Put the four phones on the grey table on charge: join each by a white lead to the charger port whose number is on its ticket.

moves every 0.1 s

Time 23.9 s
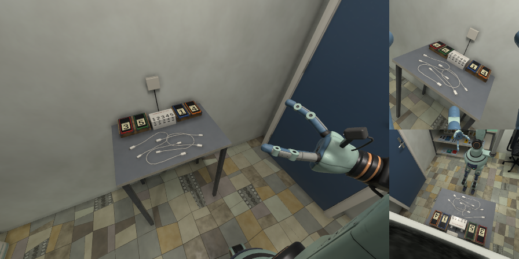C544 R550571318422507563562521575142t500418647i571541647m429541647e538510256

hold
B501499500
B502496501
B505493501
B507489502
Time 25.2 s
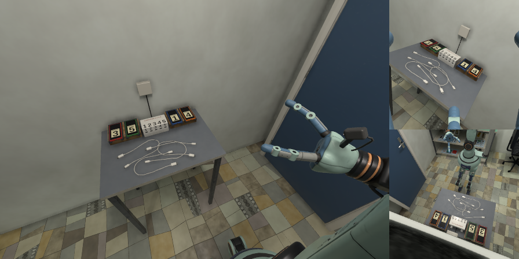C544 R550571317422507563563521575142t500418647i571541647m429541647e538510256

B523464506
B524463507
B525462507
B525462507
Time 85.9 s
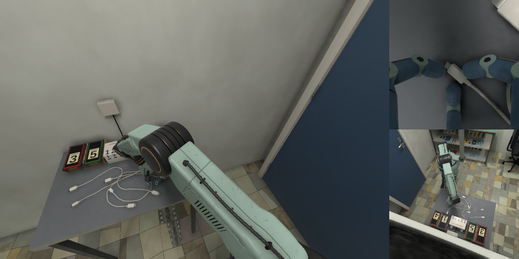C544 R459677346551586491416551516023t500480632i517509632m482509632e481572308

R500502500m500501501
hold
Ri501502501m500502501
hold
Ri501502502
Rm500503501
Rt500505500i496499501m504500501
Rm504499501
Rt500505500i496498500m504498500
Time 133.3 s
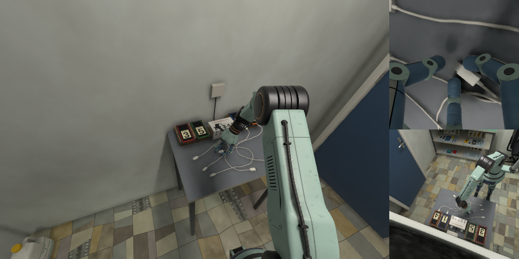C544 R534673383459590485585544530025t500479647i518511647m482511647e551558330

R500504500
R500503500
R500503500t500505500i496498500m504498500
hold
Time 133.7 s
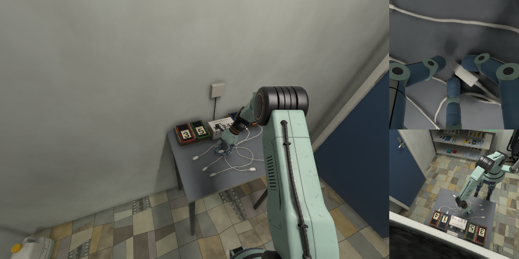C544 R534674384459590486585544530021t500481647i517508646m483509646e551559330

R499503499t500506500
Rt500505499i496499500m504499500
Rt500501499i499501500m501500500
Rt500503498i494498498m505498498
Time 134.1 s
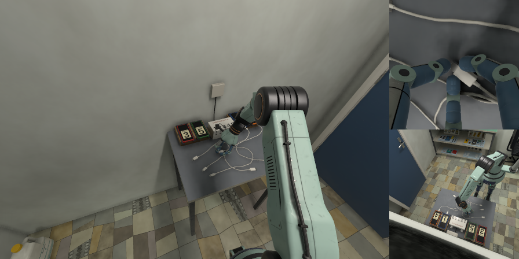C544 R534674384459590486585544530015t500486646i515507646m485507646e551559330

Rt500505497i491496495m509496495
Rt500507497i489495495m510495495
Rm510496495
Rt500502499
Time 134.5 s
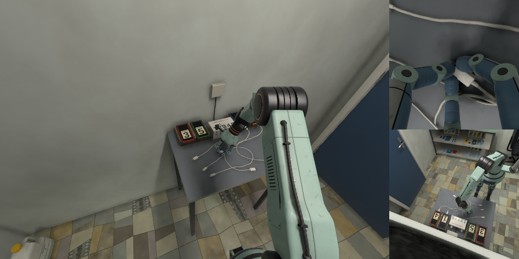C544 R534674383459590485585544530008t500493643i513504645m486504645e551559330

hold
Ri491499496
hold
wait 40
R498501501500503500500
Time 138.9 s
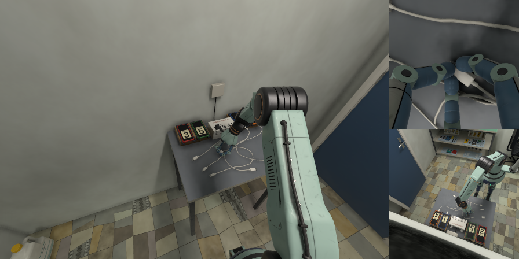C544 R534674383459590486585544530008t500493643i513504645m486504645e551559330

R496500503500506500500
R493500505500510500500
R491500507500514500500
R489499508500516500500
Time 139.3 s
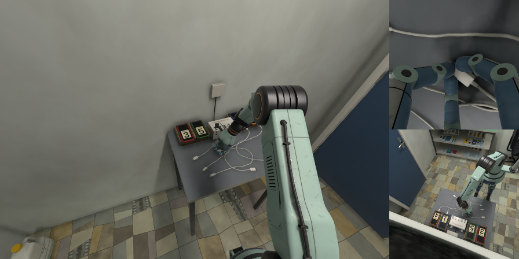C544 R531674386457590493589544514007t500493643i513503645m486504645e550558330

R489499507500515500500
R492499505500511500500
R495500503500507500500m509498496
R498500502501504500500t500497501i494501497m506500497
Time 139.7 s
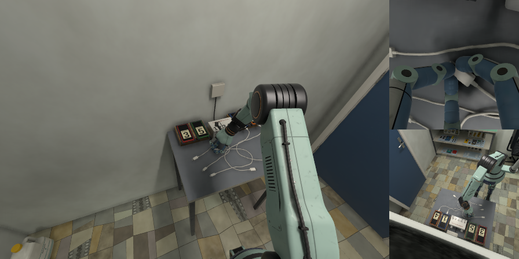C544 R528674388456590499590544501008t500493643i513503645m486503645e548556329

R499499501t500491503i501504500m500504500
R500499500500500500500t500487504i505506502m496506502
Ri505506502m496506502
Ri504505501m496505501
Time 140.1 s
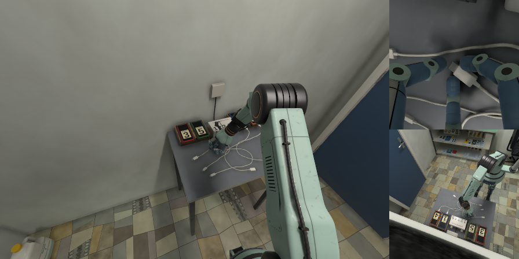C544 R528674389456590500590544501021t500480647i516508646m484508646e548556329

Ri504505501m497505501
Ri504505501m497505501
hold
R500500500i503504502m497504502
Ri503504502
R501500500500500502500
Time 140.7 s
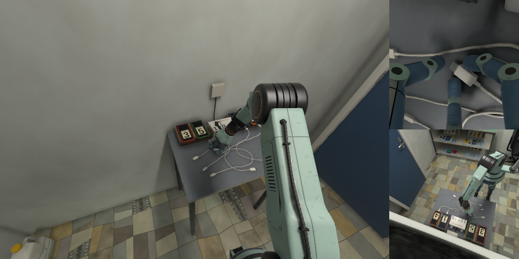C544 R527673389456590500590544501026t500479647i518511646m482511646e548556329

R503500500500500505500
R505501500500500509500
R507501500499500514500m498502501
R509501500499500518500
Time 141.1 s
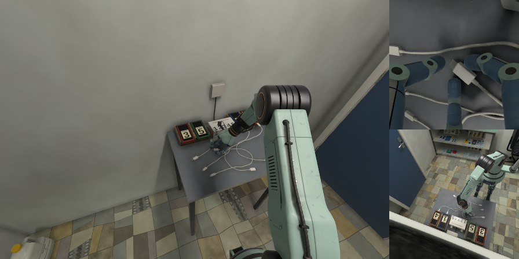C544 R529673388445584499584555501028t500479647i520511647m481511647e553558330

R510501501500500520500i501502501
R509501501500500519500i500502501
R507501500500500517500m500501500
R505500500500500513500i499501500
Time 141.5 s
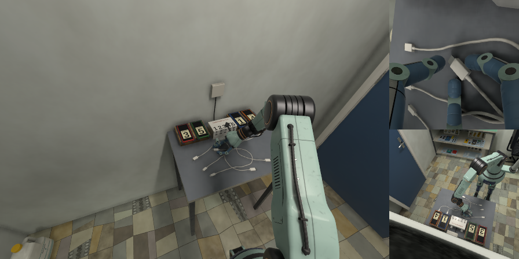C544 R532672389425566499566575501029t500479647i520512648m480512648e562568333

R503500500500500508500m501499500
Ri499499499m501499499
Ri499498499m501498499
hold
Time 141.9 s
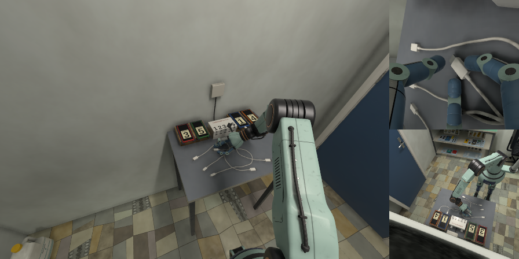C544 R533672389420561499561580501027t500479647i519511647m481511647e564571334

hold
R499502500500499500500
R499503499500498500500
R499504499
R499504499
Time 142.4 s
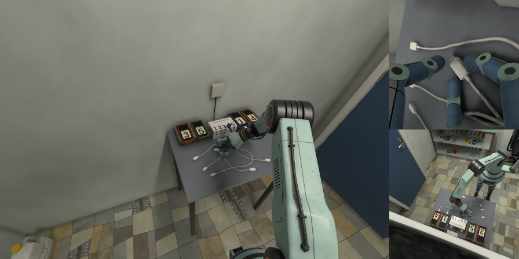C544 R532673388420561498561580502026t500479647i518510646m481510646e564572334

hold
R499503500m501502501
R499503500
hold
Ri499503501m500503501
Ri499504501m500504501
hold
R499501500m500505501
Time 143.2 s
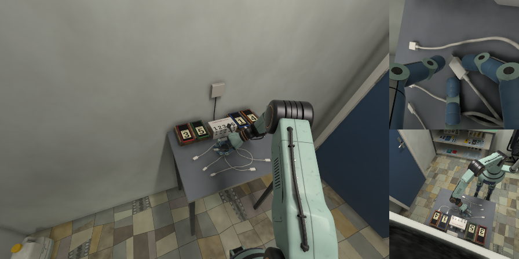C544 R532673389420561498561580502025t500479647i518509646m482508647e564572334

R500500500i500505501
R500501500m500505501
R500503500t500506499i495500500m505500500
Rt500506500i495498500m505498500
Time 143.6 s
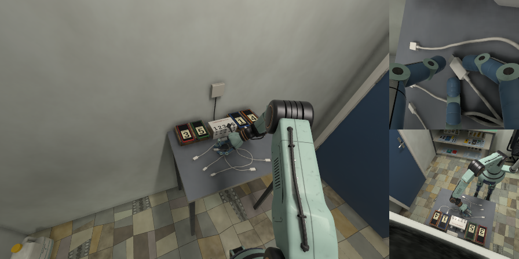C544 R533673389420560498560580502022t500482647i517509647m483509647e564572334

hold
Rt500505500i495498500m505498500
Rt500501499i497499499m504499499
Rt500504497i493497496m508497496
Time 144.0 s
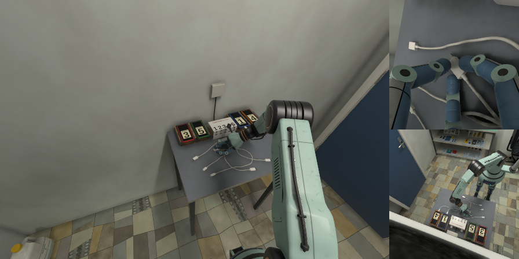C544 R533674388420561498561580502014t500487646i514507647m485506647e564572334

Rt500506497i489496494m511495494
R500499500t500506497i489496494m511495494
R500497500
R500496500
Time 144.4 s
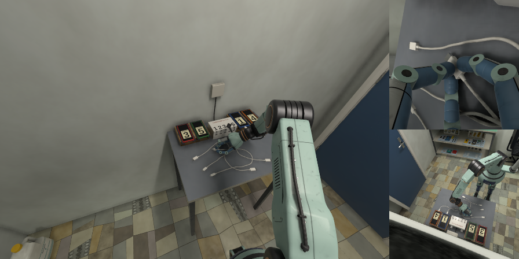C544 R532673388420561498561580502008t500493643i514504645m486503646e564572334

R500495500m511498495
R500493500
R500491500
R500490500
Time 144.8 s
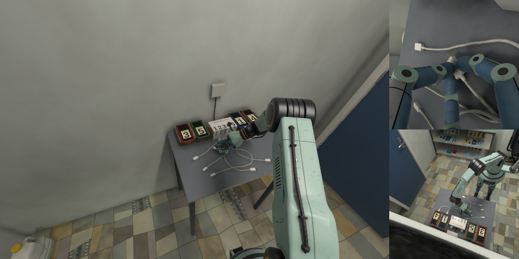C544 R532670388420561498561580502007t500493643i514504645m486503646e564569333

R500491500
hold
hold
hold
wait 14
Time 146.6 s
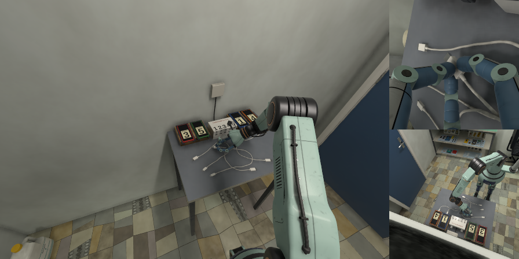C544 R532668388420561498561580502007t500493643i514504645m486503646e564568333

R503494501500502500500
R506488502501504500500
R514481505503509500500
R522478510504513499500
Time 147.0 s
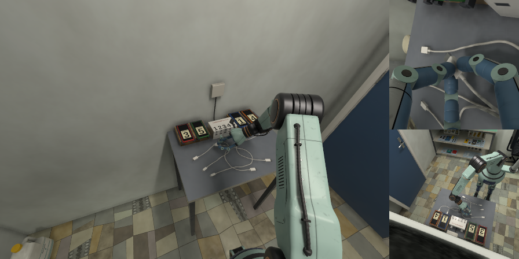C544 R536663390421561505561580499007t500493643i514504645m486503646e565563330

R532480516502517499500
R541485520501521500500
R546488522500524500500
R546491520500525500500
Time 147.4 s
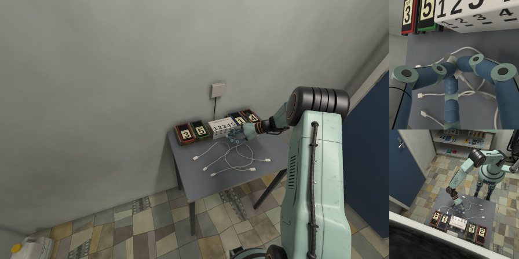C544 R552656398426561529559579483007t500493643i514504645m486503645e572557325

R547494519500527500500
R547496516500529499500
R545499513500531499500
R537502508500532499500
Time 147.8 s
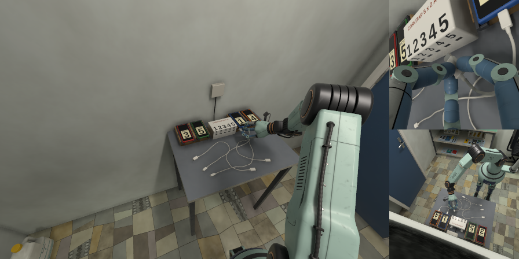C544 R573654406445561557546579460007t500493643i514504645m486503645e576552321

R517508498500531500500
R496513488500528500500
R478517484500521499500
R469518485500514498500
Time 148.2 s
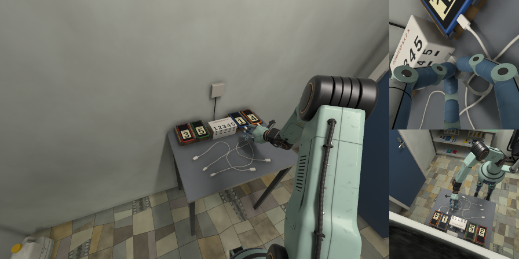C544 R575659403471560574526580446007t500493643i514504645m486503645e570547319

R474516492499508499500
R484511499
R493506502500501500500
hold
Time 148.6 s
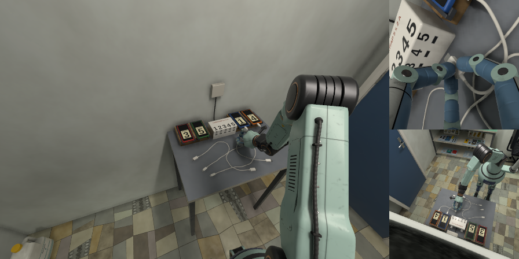C544 R567664402478561576523579443007t500493643i514504645m486503645e564548321

hold
hold
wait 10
R500500501
R497501505
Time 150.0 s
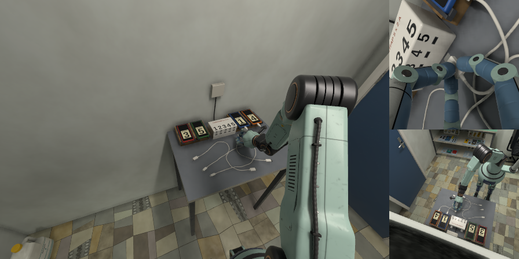C544 R567664402478561576523579443007t500493643i514504645m486503645e564548321

R495502511501500500500
R493502516
R492502518501499500500
R494501515
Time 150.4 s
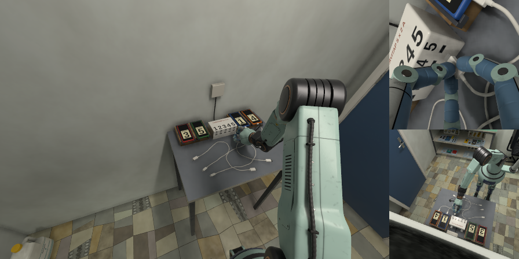C544 R564665409477560577523580445007t500493643i514504645m486503645e563551324

R496501510501500500500
R498500505
hold
hold
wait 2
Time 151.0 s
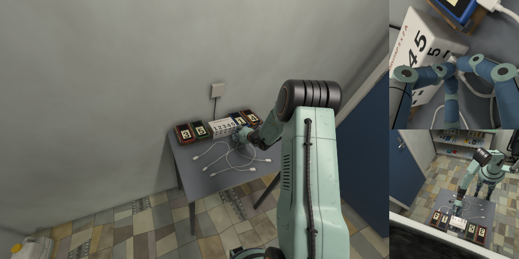C544 R563665411477559577523580445007t500493643i514504645m486503645e562552325

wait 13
R500501501
R500501502501499499500
R499501503
R499501503
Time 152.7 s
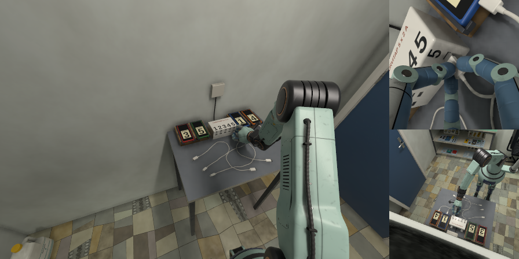C544 R563665412477559577525580446007t500493643i514504645m487503645e562552325

R499500503
R498499503499500500500
R498498504494500499500
R498497505492500497500
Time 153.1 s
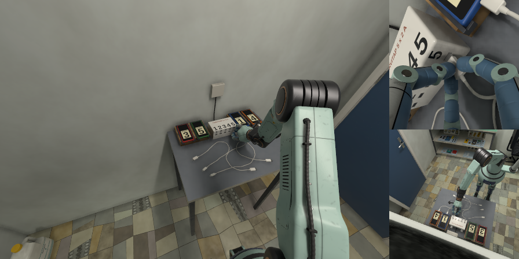C544 R563665413478563574525577442007t500493643i513504645m487503645e561552325

R499499503499500499500
R499503502507500503500
R500506501512500504500
R500505502512500504500
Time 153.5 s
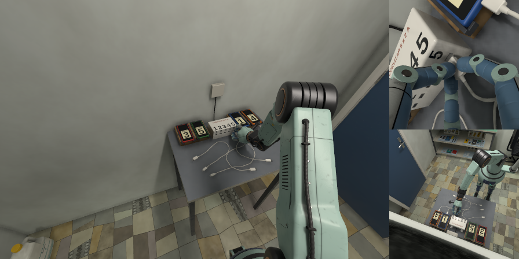C544 R563666413476555580523583449007t500493643i513505645m486503645e562554326

R500502503503500501500
R499497504493500498500
R498495504488500496500
R498495505489500496500
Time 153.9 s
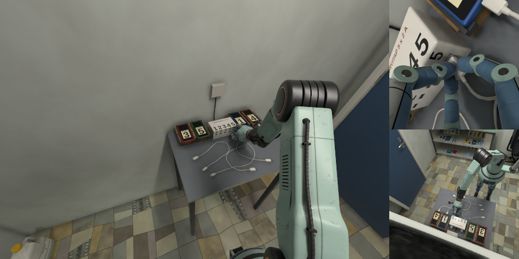C544 R562665414478563574525577442007t500493643i513505645m486503645e561552325

R499499504498500499500
R500503502508500502500i490497496
R500506501512500504500
R500505502512500504500
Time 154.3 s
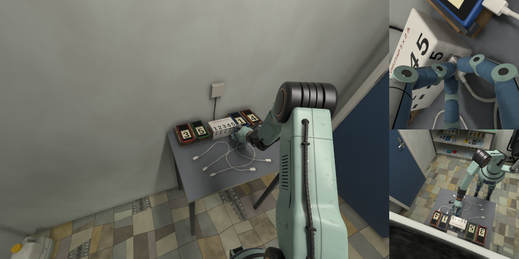C544 R562666413476555580523583449007t500493643i513505645m486503645e562554326

R499502503503500501500
R499498504494500498500
R499497504494500498500
hold
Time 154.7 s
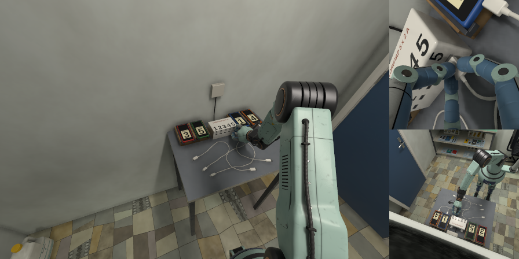C544 R563665414477559577524581446007t500493643i513505645m487503645e562553326

R499500503
hold
R499500503
hold
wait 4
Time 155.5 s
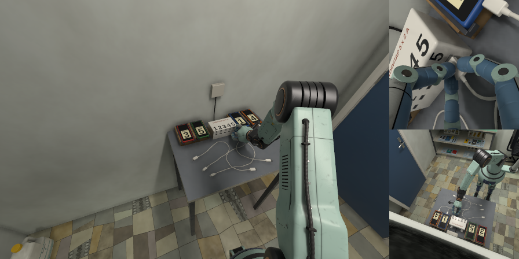C544 R563665414477559577524580446007t500493643i514505645m487503645e561553326

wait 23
Rt500499500i491498496m510498496
R499499503t500495502i495500498m505501498
R499498503t500490503i500503500m499504500
R499498503t500489503i503504501m497506501
R500498502t500492502i503504501m497505501
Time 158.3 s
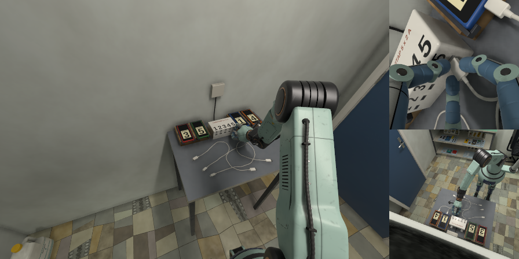C544 R562664414477559577524581446017t500484645i515508646m485507646e561553325

R500497500i503503501m497504501
R501497498i501501501m499502501
R501497498m500500501
Rm500499500
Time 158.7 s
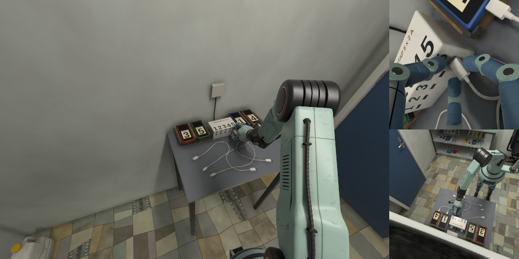C544 R563663414477559577524581446024t500481646i517510647m483511647e561552325

R500499500
hold
hold
R501500496495500500500
R503501492490501500500i499499499m501500500
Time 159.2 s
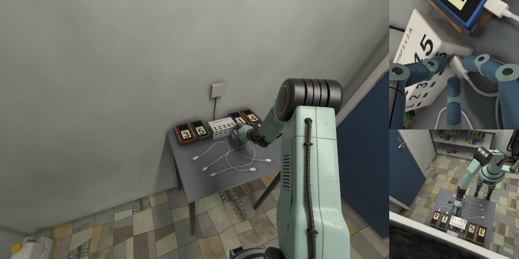C544 R563663412477563574524578442023t500481646i517510647m483509647e561551324

R503505492489501501500t500503499i494497498m505497498
R502509494492500501500t500499500i499499500m501500500
R502507497495500500500t500503499i496498498m504498498
Rt500498501i501501501m499501501
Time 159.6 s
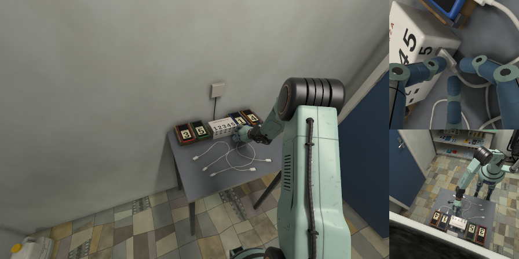C544 R564666410477570568523572434017t500482646i514508646m486508645e562550323

Rt500502500i497498499m503498499
Rt500503501i498499501m502499501
Ri497498501m503498501
Rt500504500i497498501m502499501
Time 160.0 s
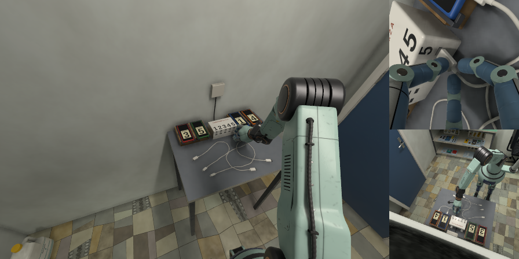C544 R564666410477570568523572434013t500485647i512507647m488507647e562550323

Rt500501500i499499500m501500500
Rt500505498i495497497m505497497
Rt500503500i499500500m502499500
Rt500502499i496498498m503498498
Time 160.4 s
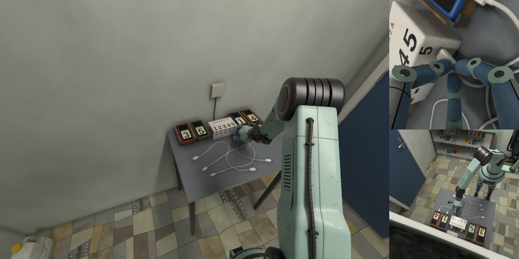C544 R564666410477570568523572434007t500488646i509505646m490506646e562550323

Rt500503498i494497497m505497497
Rt500504498i493496497m506496497
hold
hold
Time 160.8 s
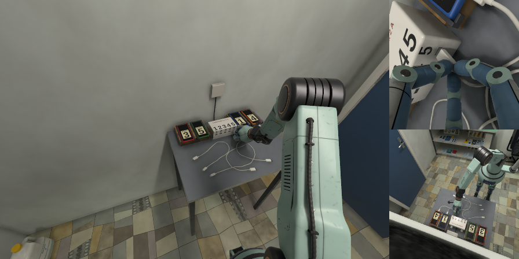C544 R564666410477570568523572434004t500489645i507505646m491505646e562550324

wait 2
R499500502
R498500504
R498500505m506497497
R498500505t500503499m506496497
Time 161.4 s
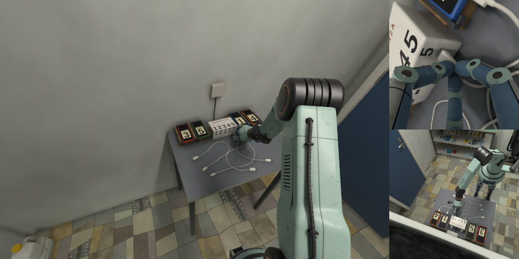C544 R564666411477570568523571434003t500491645i507506646m492506646e561550324

R498499506t500502499
R498499506t500501500m505495497
R497500506501500500500m504495497
R497500507t500499500i496495497
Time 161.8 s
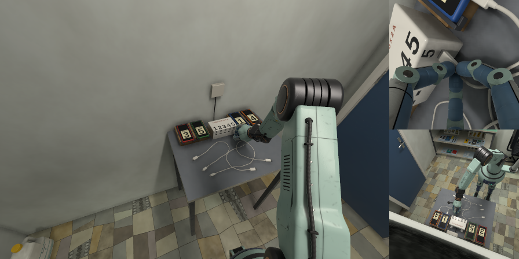C544 R563666412477570568522571434003t500492644i507508646m492508646e561550324

R497500507t500499501m504495498
R497500507i497494498m503495498
R497500508t500501500i494492497m506493497
R497500508
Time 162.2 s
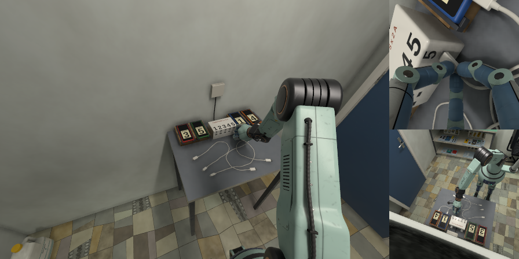C544 R563666413477570568523571434004t500492645i507508646m492508646e561551324

R497501508i495492497m505493497
R497500507t500500499i496494498m504495498
Rt500499500i497494498m503495498
Rt500498501i498495499m502496499
Rt500499501i497494498m502495498
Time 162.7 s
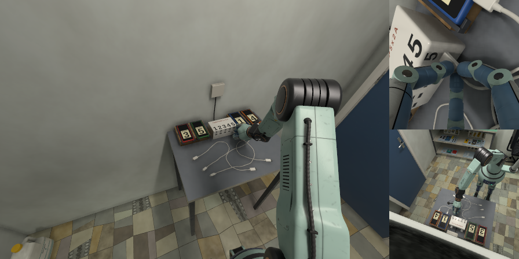C544 R563666413477570568523571434006t500490645i507509646m492509646e561551325

Rt500497502i503497500m498497500
hold
R497501506i504496500m497495501
R498501505
R499501502i504495501
